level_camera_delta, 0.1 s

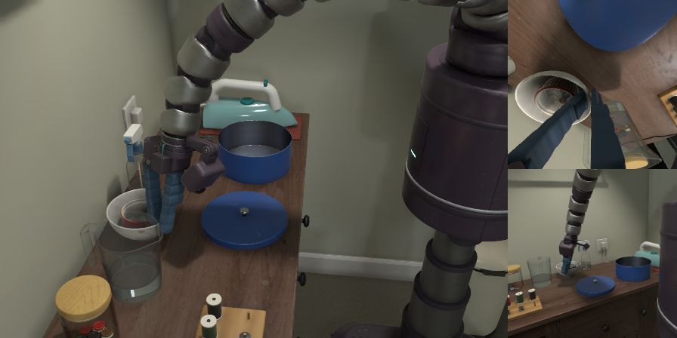R -193 721 878, -19 96 -22, 77 1 -64, 11. Camera 778, 0 55 84, 100 0 0

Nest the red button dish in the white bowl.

R498500500500500501489
